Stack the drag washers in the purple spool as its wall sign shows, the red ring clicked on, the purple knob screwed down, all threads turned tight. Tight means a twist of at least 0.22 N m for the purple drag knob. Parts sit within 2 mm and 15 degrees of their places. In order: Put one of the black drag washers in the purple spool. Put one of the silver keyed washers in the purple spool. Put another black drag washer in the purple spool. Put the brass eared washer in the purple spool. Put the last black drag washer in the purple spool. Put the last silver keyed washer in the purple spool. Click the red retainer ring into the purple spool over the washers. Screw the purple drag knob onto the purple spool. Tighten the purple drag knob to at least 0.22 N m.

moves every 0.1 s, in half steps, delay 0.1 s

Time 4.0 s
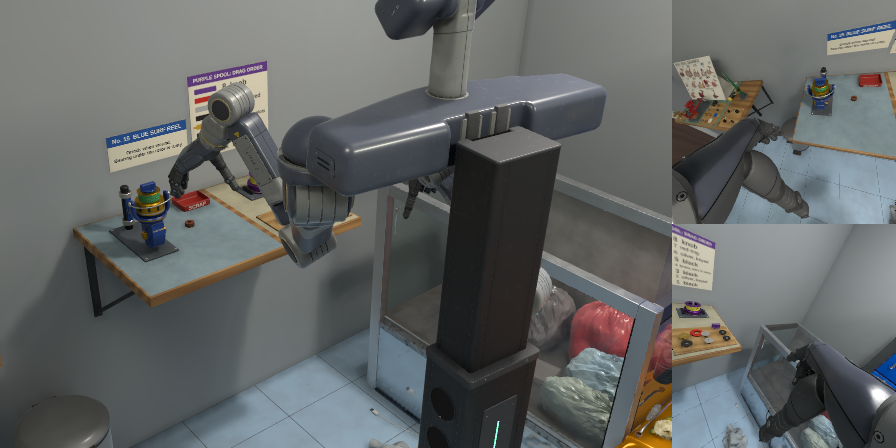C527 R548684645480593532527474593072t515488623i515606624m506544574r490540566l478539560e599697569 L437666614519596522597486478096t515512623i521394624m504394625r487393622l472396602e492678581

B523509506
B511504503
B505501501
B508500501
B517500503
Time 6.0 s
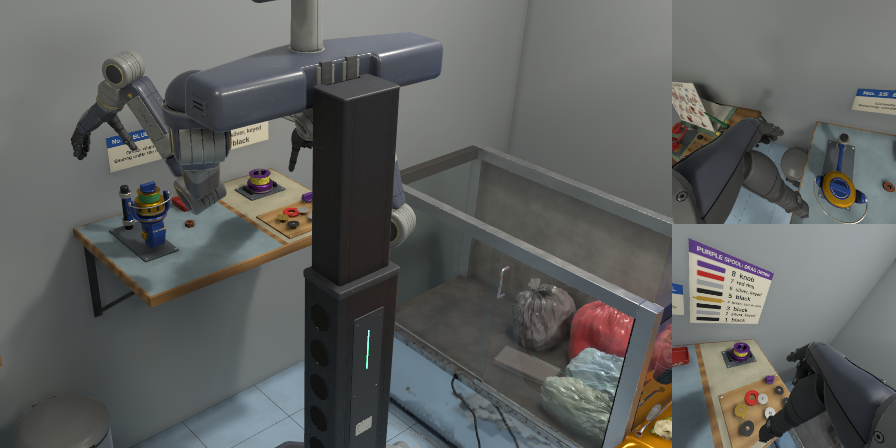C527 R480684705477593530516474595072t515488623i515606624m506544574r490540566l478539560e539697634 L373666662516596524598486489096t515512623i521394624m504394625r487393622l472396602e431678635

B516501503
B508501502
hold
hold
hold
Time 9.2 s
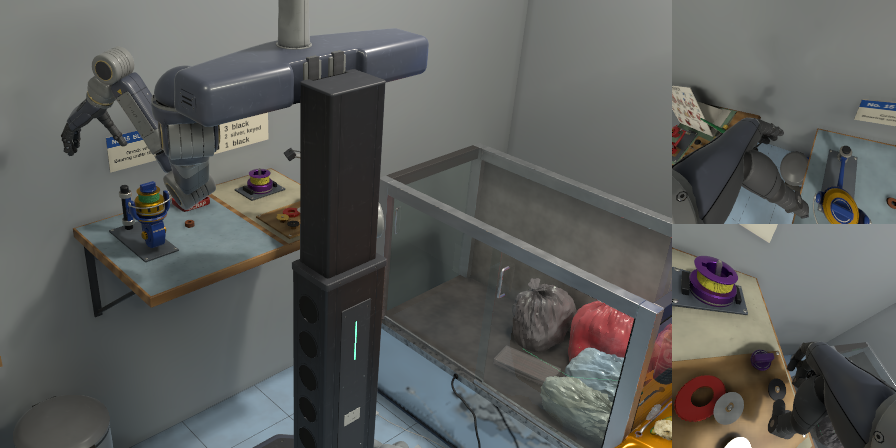C527 R499734740500600500505500600029t516516607i516578607m506544575r490540566l479539559e522699640 L368666666516596524599486490096t515512623i521394624m504394625r487393622l472396602e425678640

hold
R502498496
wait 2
R501498498
hold
R501500498t500504499i500496500
R501510498t501505499i501495500
R500522496t501505499i501495500
R501522494t501503500i501495500
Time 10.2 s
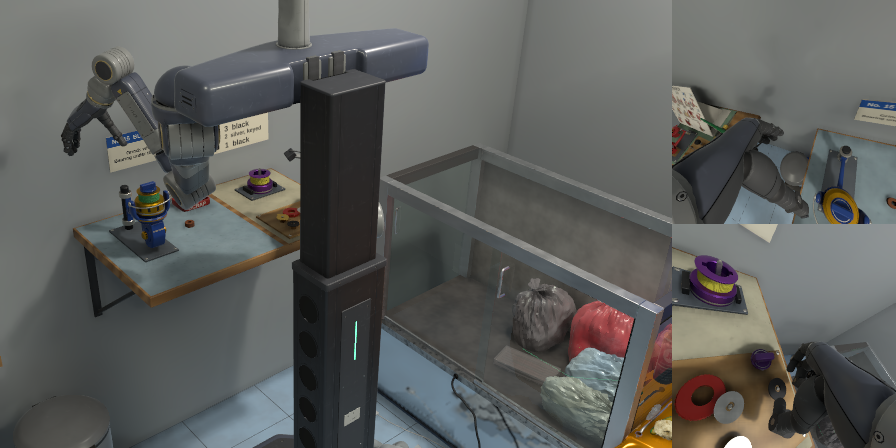C527 R499735740500600500505500600024t516519606i516574607m506544575r490540566l479539559e522699640 L368666666516596524599486490096t515512623i521394624m504394625r487393622l472396602e425678640

R502516496i500495500
Rt500501500i500495500
Rt500501500i500495500
Rt500504500i500495500
Ri500495500
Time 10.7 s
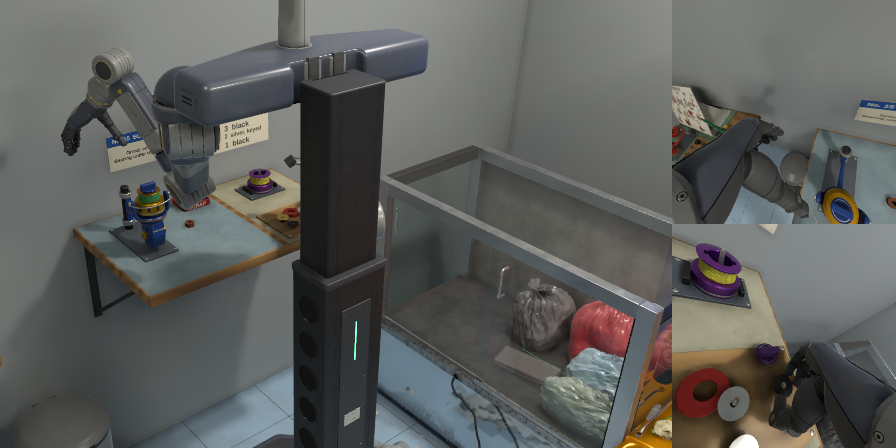C527 R499739739500600500505500600017t517523606i517567607m506544574r490540566l479539559e523698639 L368666666516596524599486490096t515512623i521394624m504394625r487393622l472396602e425678640

Rt500502499i500499499m500500499
Rt500503499i500497498m500500497r500500497l500500498
Ri501497498
R501498498t500502499m500500497r500500497l501500497
R501496498m500500497r500500497
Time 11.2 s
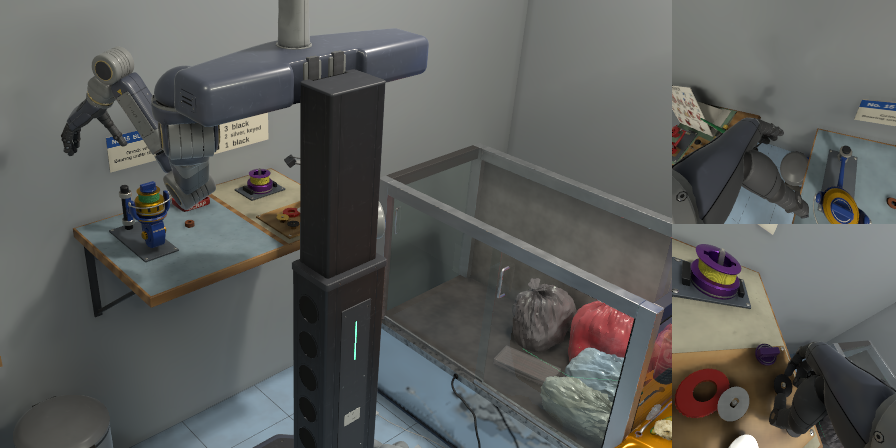C527 R499739739500600500505500600016t517524607i517567608m506544572r490540564l479539558e523698639 L368666666516596524599486490096t515512623i521394624m504394625r487393622l472396602e425678640

R501492498m500500497r500500497l501501498
R500484500
R496474500m500500497r500501498l500501498
R484454506500494500500
R468438517500488500500
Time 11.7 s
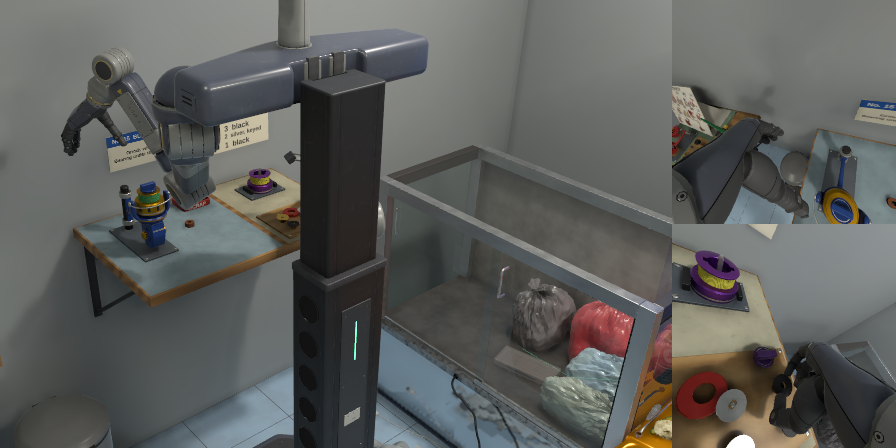C527 R499736739500600500505500600016t517524607i518567608m506544568r490540560l479540555e522698640 L368666666516596524599486490096t515512623i521394624m504394625r487393622l472396602e425678640

R447440529500484500500
R429450541500480500500
R418464546500476500500
R414476549500476500500
R414486549500476500500
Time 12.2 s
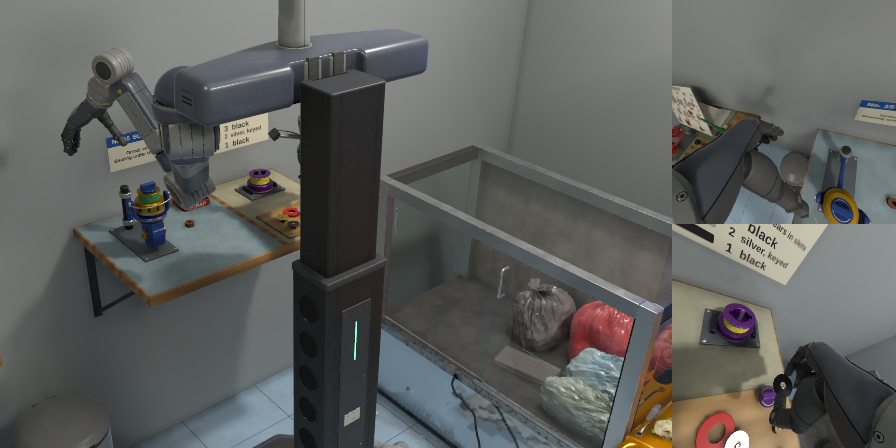C527 R483722749500600500488500599016t517524607i518567608m506544566r491541559l479540554e516700657 L368666666516596524599486490096t515512623i521394624m504394625r487393622l472396602e425678640

R412492548502476501500
R416496546502478501500
R423500544502482501500
R435506537502486501500
R453510527502490501500
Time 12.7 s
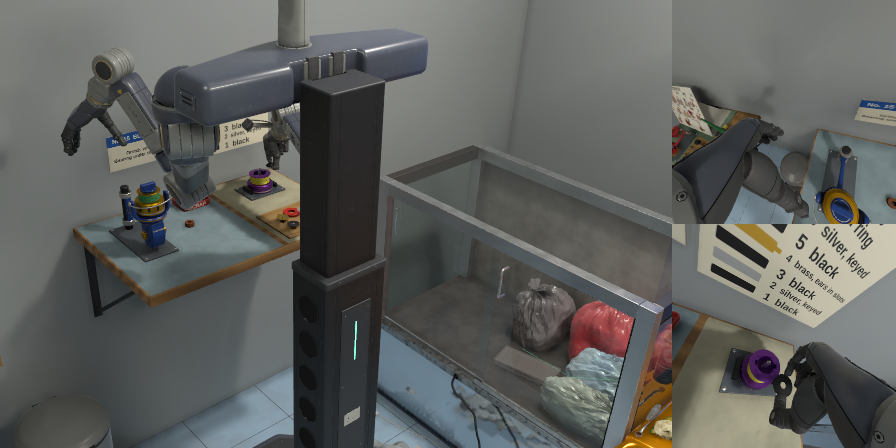C527 R459720762501600500467500595016t517524607i518567608m506544566r491541559l479540554e507697676 L368666666516596524599486490096t515512623i521394624m504394625r487393622l472396602e425678640

R471512516501494503500
R486510507
R496506500500500500500
hold
hold
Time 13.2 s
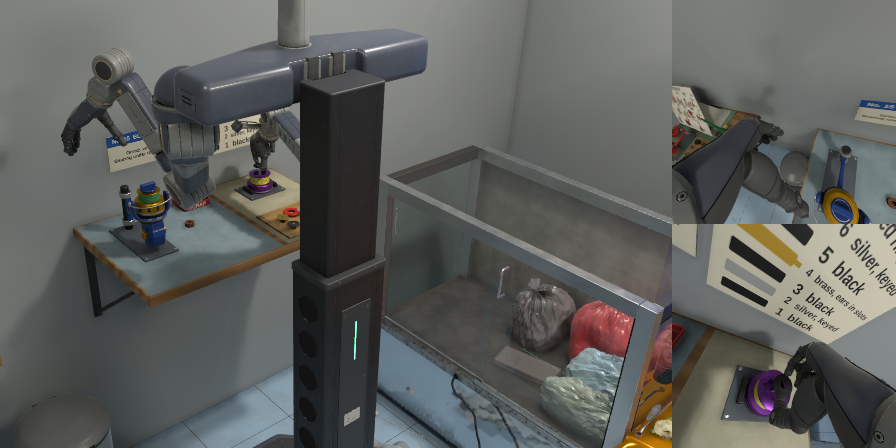C527 R451723767500600500462500593016t517524607i518567608m506544566r491541559l479540554e504695681 L368666666516596524599486490096t515512623i521394624m504394625r487393622l472396602e425678640

hold
hold
R503506499499500508500
R504514500496500514500
R504518500496500509500
R503518497
